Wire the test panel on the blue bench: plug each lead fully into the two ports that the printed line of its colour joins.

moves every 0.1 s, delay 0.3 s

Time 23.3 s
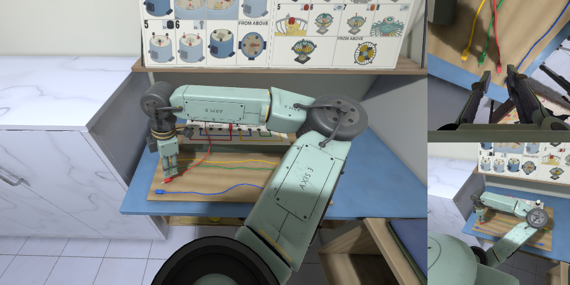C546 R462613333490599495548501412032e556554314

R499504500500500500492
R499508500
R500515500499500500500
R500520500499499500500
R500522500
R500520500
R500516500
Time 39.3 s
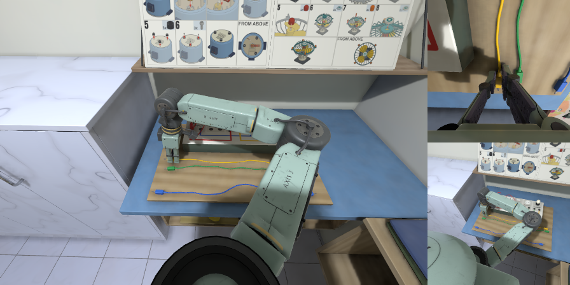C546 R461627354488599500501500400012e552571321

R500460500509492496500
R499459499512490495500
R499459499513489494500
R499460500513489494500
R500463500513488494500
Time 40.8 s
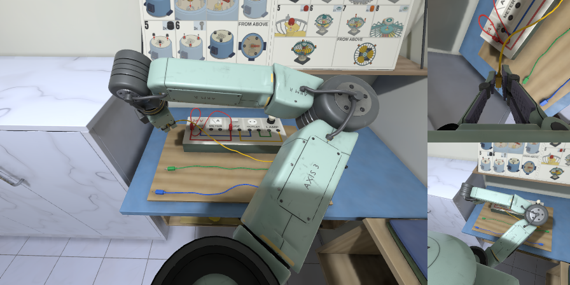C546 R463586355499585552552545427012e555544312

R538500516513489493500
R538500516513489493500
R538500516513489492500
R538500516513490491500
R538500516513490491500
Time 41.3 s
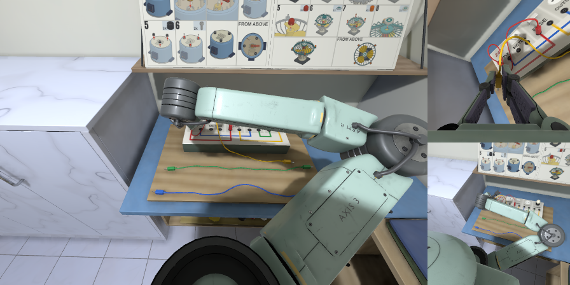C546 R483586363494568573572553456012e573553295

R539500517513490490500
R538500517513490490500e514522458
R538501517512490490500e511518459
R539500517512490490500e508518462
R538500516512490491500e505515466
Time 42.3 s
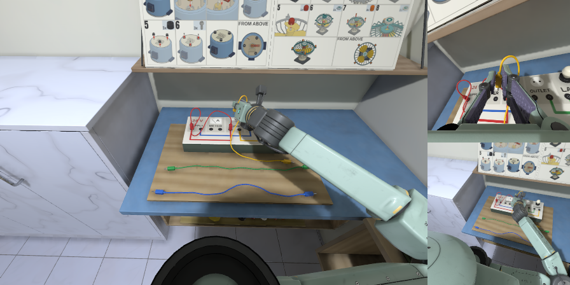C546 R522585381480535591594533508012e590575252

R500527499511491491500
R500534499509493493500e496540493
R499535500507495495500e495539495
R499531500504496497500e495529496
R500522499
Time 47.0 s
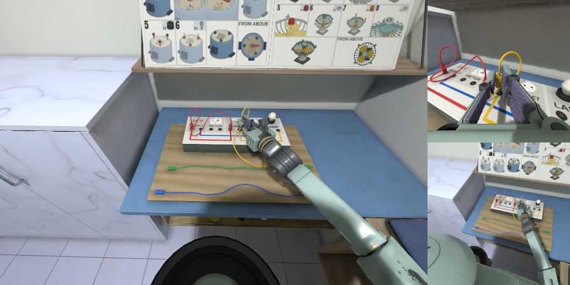C546 R529604380462513592592498538012e588598242

R498478486
R499483489
R499488493
R499494497
hold
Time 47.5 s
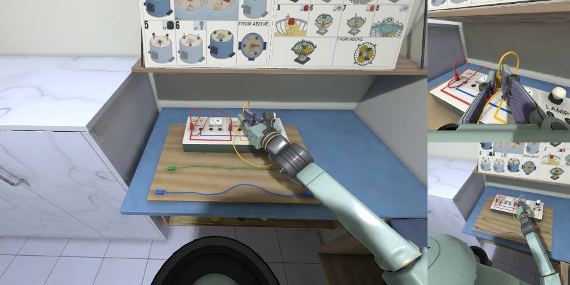C546 R528592372462513592592498538012e589588235

hold
hold
R501503501500499500500
R501508503500497500500
R501515506500495500500
R502521508500494500500
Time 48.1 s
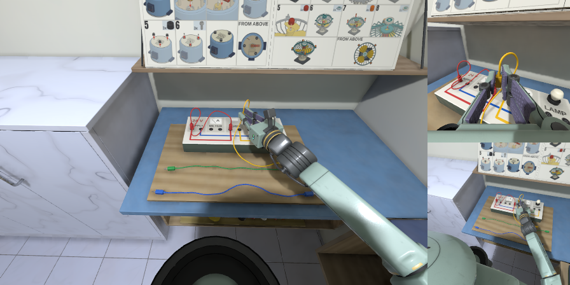C546 R528590371462513592592498539012e589586233

R503523508500493500500
R504523508500492500500
R503522508500493500500
R503520510499494499500e500485522
R502514511499496499500e500494519
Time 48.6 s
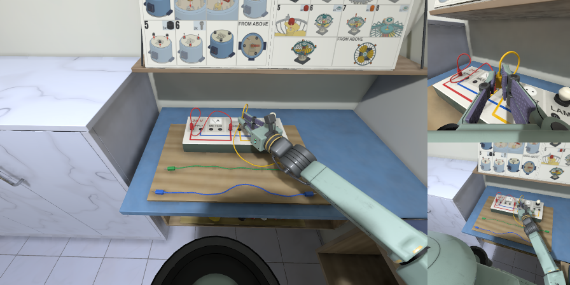C546 R528597374455513588589498546012e590577237

R501509512e500499516
R500506512
R500504512500500500500
R500503509
R500502506
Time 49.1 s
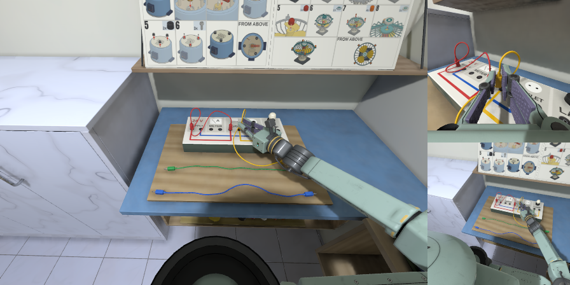C546 R530607380445514583583498555012e590569248

hold
hold
hold
hold
hold
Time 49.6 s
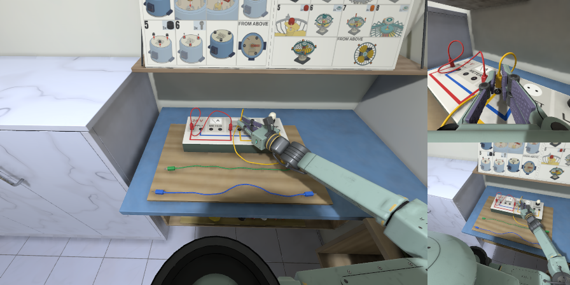C546 R530609384445514583583498555012e590570252

hold
R499500500500500498500
R499502500
R499504500
R500505500
R500506500
R500506500
R500507500
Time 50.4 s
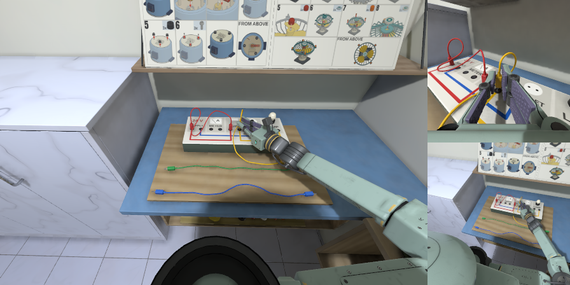C546 R529610384446514583583496555012e590570252

R500507500
R500507501
R500508501
R500510500499500500500
R500512500
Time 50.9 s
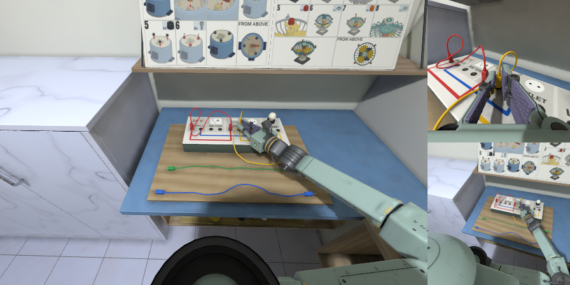C546 R529612384446515583583496555012e590573252

R501514500
R501516501
R500518501
R500502501500500501500
hold
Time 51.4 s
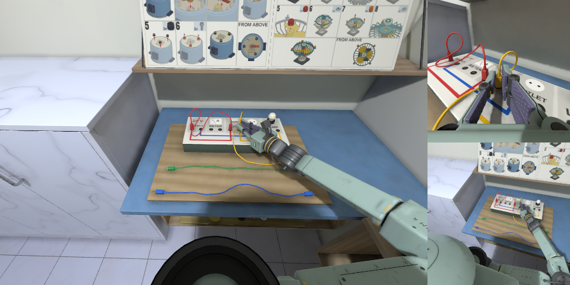C546 R529613384446516583583495555012e590572254

R500501501
hold
hold
hold
R500499501501500502500
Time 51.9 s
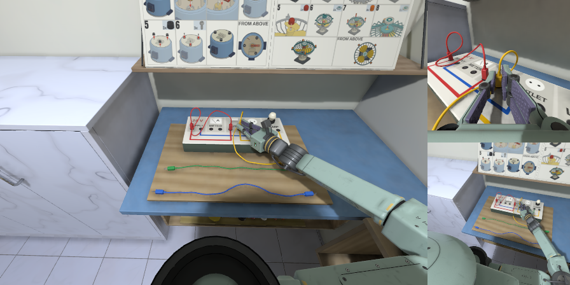C546 R530613384446517582583495555012e590570253

R500498501
R500497501
hold
hold
R500500500500500500500
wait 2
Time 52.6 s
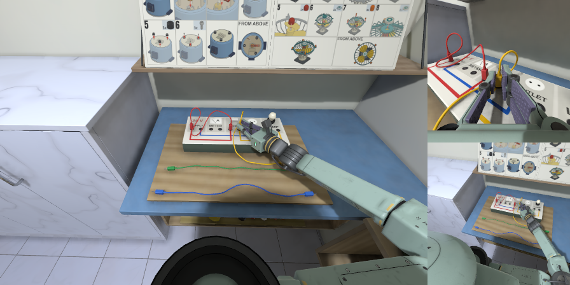C546 R530612383446516582583497555012e590570253

hold
R500500500500500500510
R500500500500500500508
hold
hold
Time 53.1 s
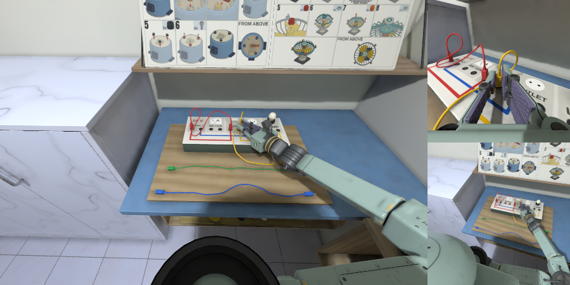C546 R530613384446516582583497555012e590570253

R501500499
R502498496501500500500
R505496492501501499500
R509492486499504498500
R511486482497507497500
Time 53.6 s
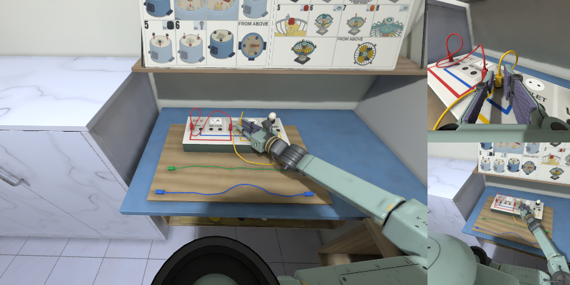C546 R530612383446516582583497555020e590570253

R510478482496511496500
R507470486495513494500
R503463491494515493500e499509479
R500461495493516493500e500504495
R500464499493516493500e501494508
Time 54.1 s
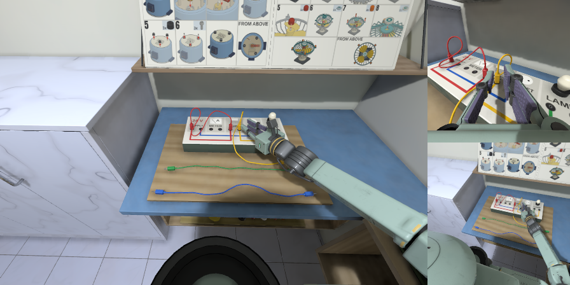C546 R534606376455521587588494547020e590569240

R499470500493515492512e500481518
R498478501493511492500e498469518
R498486502493506491500e494461516
R499494502492499490500
R500498501491494490500e489461504
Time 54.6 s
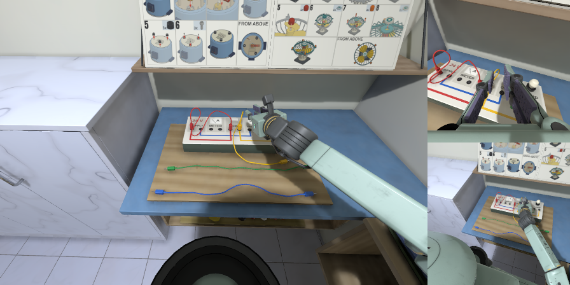C546 R535587373485537592597486521020e589567239

R502499499490490490500e494479502
R504500497490488490500e500499502
R508500493490487490500e501504499
R512500488489487490500e500501495
R516500484489487490500e500500493
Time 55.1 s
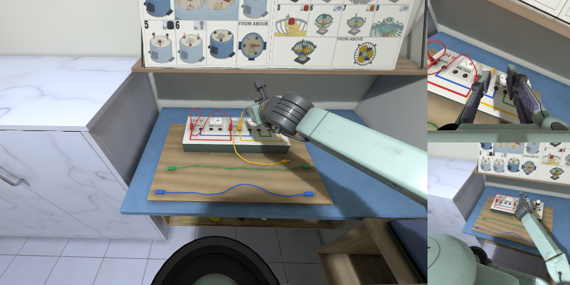C546 R534583374491553584592472527032e585548244

R517501482489486490500
R518501481489486490500
R518501480490487490500
R519501478490487490500
R520501477489487490500
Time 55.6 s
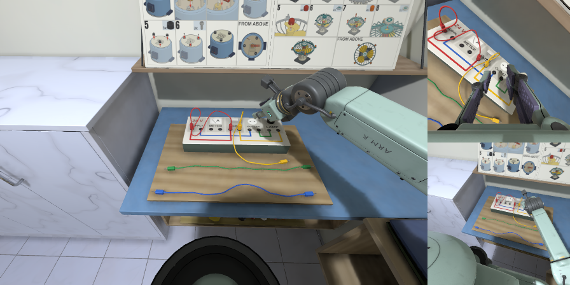C546 R541583367484571569576464555032e586549241

R520501476489487489500
R521502474489487489500
R522502473489488489500
R522502472489488490500
R522502470489487490500
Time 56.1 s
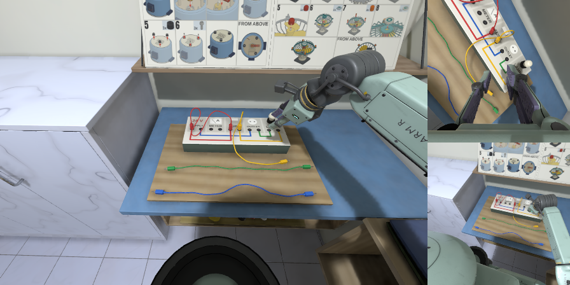C546 R551583354483585549553465578032e586549239

R523505468489487489500
R524511467489487489500
R523519467489488489500
R524528466489488489500
R522535468489488490500
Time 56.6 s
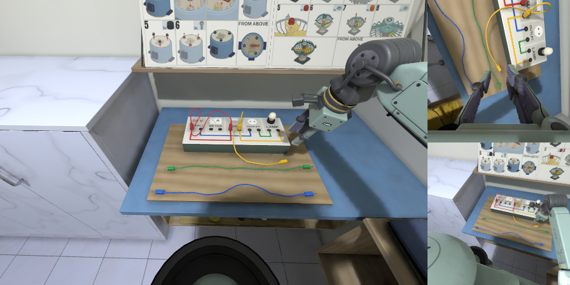C546 R563585338491596528526475593032e584547234

R518540473490488491500e499506488
R514540479491490492500
R509536487493492493500
R504528494496495495500
R501520498
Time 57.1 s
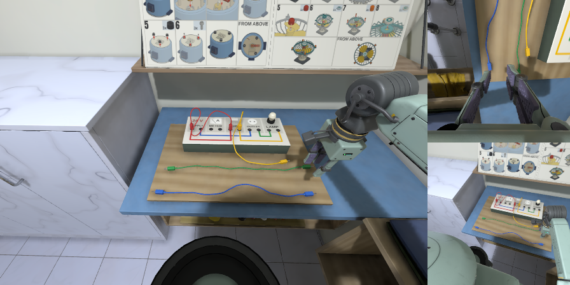C546 R575600321505599509500491600032e583549227

R499511500
hold
R500501501
hold
hold
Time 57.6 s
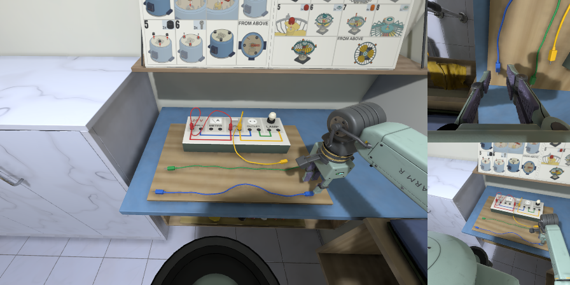C546 R577614317512599503491498600032e584552226

R500503500499500500492
R500508499
R500514499
R499519499499500500500
R499520500
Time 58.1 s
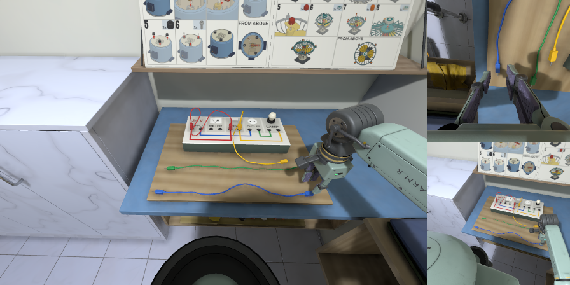C546 R577615318512599502491499600030e585553227

R499520500
R500516499
R500512499
R500508500
R500505500
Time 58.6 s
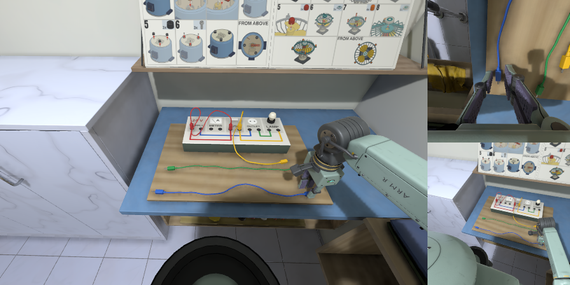C546 R577624317512599501491500600024e586557228

R500502500
hold
R500501500499501500476
hold
hold
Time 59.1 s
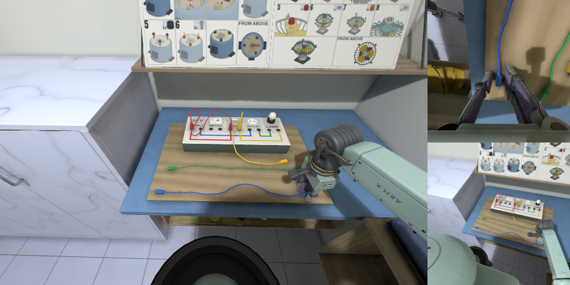C546 R577628317512599501491500600024e586558228

hold
hold
hold
R500500500
R500496500
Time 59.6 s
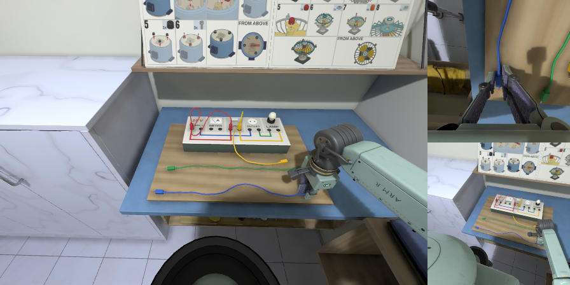C546 R577628317512599501492500600012e586558229

R500490500501500502500
R501481500502500505500
R501473500502501508500
R502464500503502513500
R501459501504502516500
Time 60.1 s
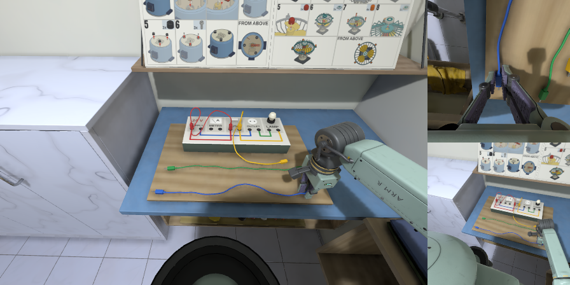C546 R577626317511599501492500600012e586558228

R499458505505502518500
R496457512505503519500
R491457519505503519500
R486460525505503518500
R483465529505502518500
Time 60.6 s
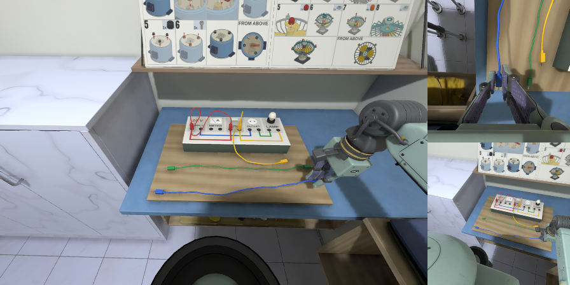C546 R577607318487599508496492600012e585558224

R482471532505503519500
R482482533505504518500
R481490532506506517500e505515517
R480496532507509516500e504517511
R481499532506511514500
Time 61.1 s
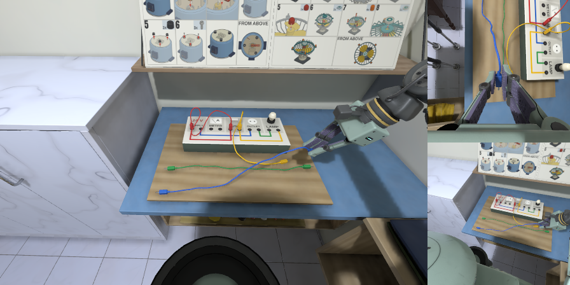C546 R570586331455587518506483598012e588560235

R481501532506513512500
R481501531506515511500
R481501531506516512500
R481501532506516512500
R481501532506515511500
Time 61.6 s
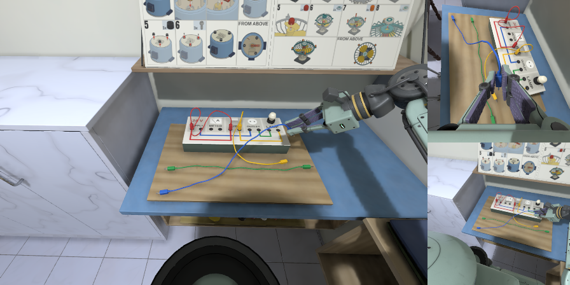C546 R560584349438570536528477593012e590569241

R481501531506515511500e501510501
R481501531506515511500e501508501
R482502532506516511500e501504504
R482502530506516511500
R483501527506515511500
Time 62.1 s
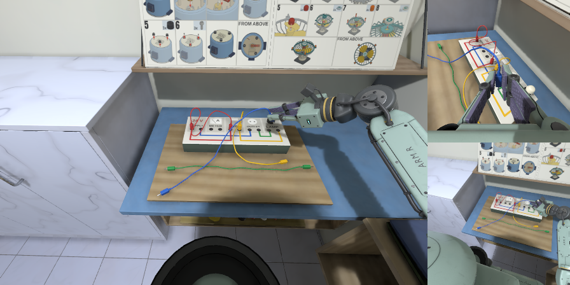C546 R550584366438551560557477579012e590577242

R487502521506515511500
R492505514506515511500
R495512506506516512500
R497520501505515512500
R498529498505513510500
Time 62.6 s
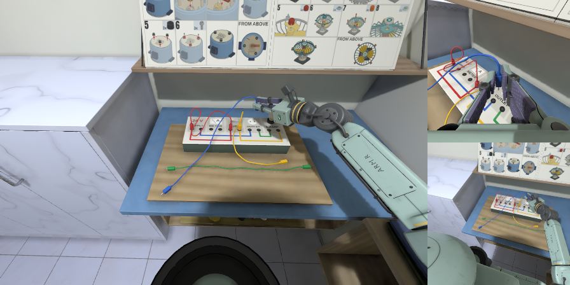C546 R541585381449532580580484557012e590576244

R500536498504511508500e493461516
R502535498503509506500e497487517
R501530499502506504500
R500523499
R499514500
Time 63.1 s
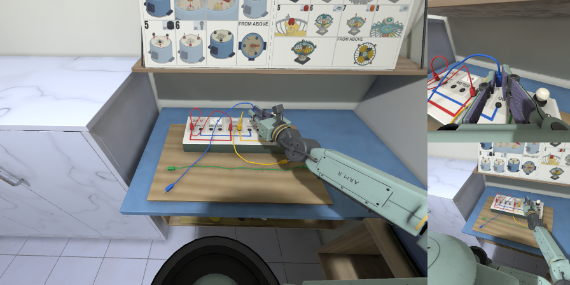C546 R539597383467515593594498534012e588557246

R500506500
hold
hold
hold
hold
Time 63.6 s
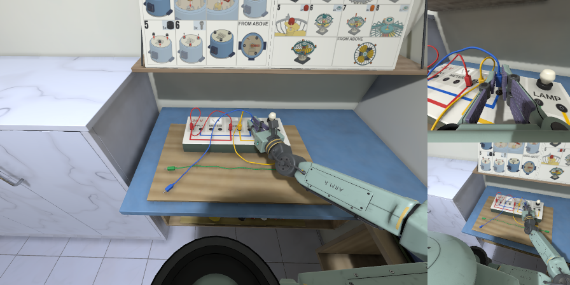C546 R540608382471512595596500529012e589561249

R500501501499500500500
R500504502498500500500
R501505502498500500500
R501505501
R500506501
R499506500
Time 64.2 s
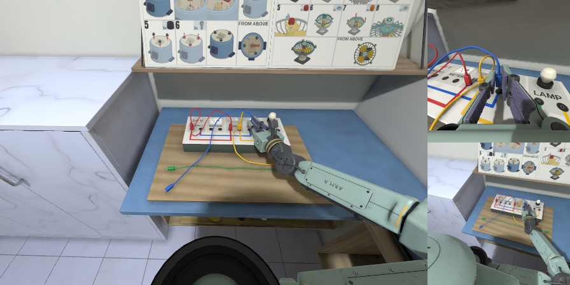C546 R540609383471514595596501529012e589560250

R499506500
R499507500499500500500
R500507500
R500507500
R500509500
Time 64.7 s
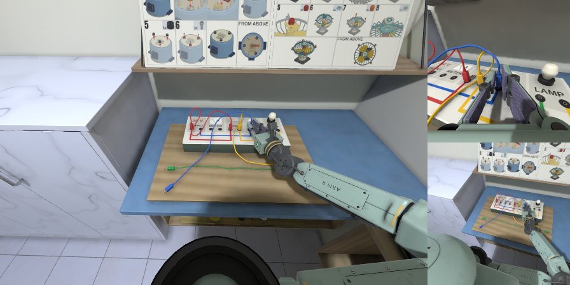C546 R540612383471514595596501529012e589562251

R500509500
R500510500
R500513500
R500515500
R500517501
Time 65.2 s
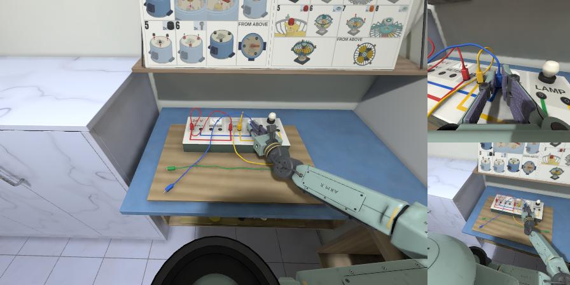C546 R540613383471513595596500529012e590565251

R500520501
R500522501
R500503502499500500500
hold
R500502502
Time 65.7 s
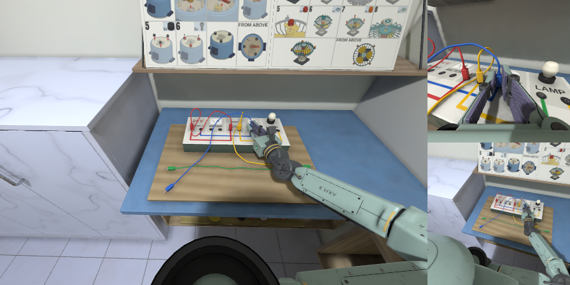C546 R540613384472510595596499529012e590568251

hold
hold
hold
R500500501
R500499501
hold
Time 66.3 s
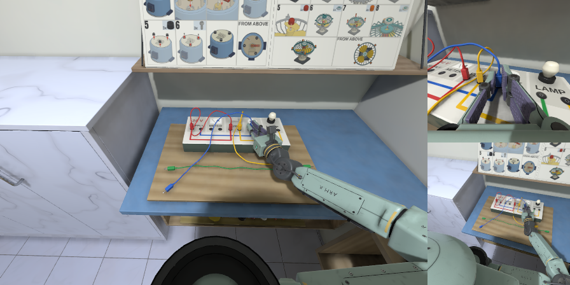C546 R540613383471511595596499529012e590568250

R500499501
hold
hold
R500499501501500500510
R500499501501500500508
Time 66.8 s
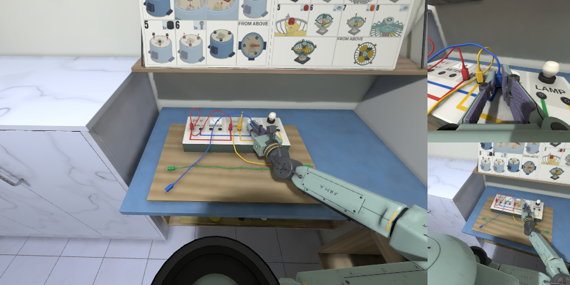C546 R540613383471512595596500529012e590567250

hold
hold
R501500498
R502499495
R503497489500502501500
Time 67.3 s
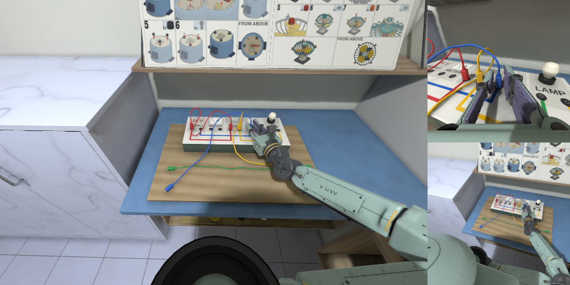C546 R540613383471511595596499529020e590567250

R505493481501505502500
R506485478502508503500
R506476479503511505500
R504469483503515507500
R501463490504517507500e493470501
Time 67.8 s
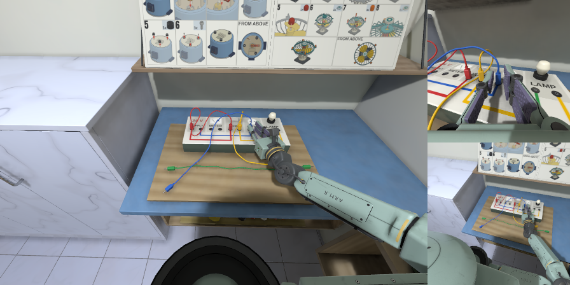C546 R542610377476509597597501524020e590565246

R499463495504518507500e497486505
R499467498504518507500e500499511
R499475500504518507512e501502522
R498484500504518507500
R498491500504518507500
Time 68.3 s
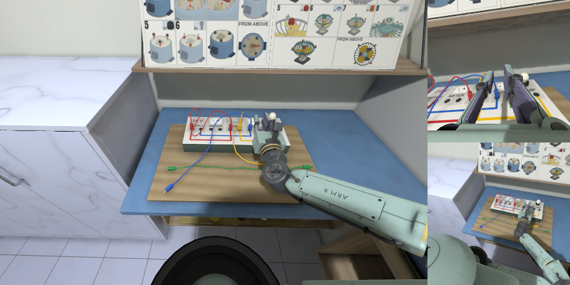C546 R543593371504502600599513495020e586551243

R498496501504517507500
R498499501502515508500
R499500501498513508500
R498499501493509508500
R495499500488504508500
